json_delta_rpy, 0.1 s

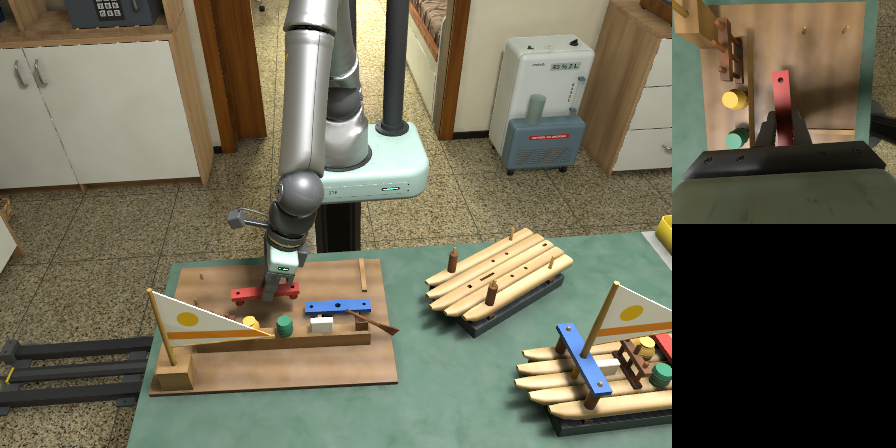R 480 -167 77, 3 -33 -94, -100 -6 -1, 21. Camera 1148 -72 780, -77 4 -64, 7 100 -3

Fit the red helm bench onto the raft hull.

{"arm": {"position": {"x": -2.2, "y": 18.4, "z": 9.1}, "rotation": {"roll": -0.4, "pitch": 0.1, "yaw": 4.2}, "grip": 0.09}}
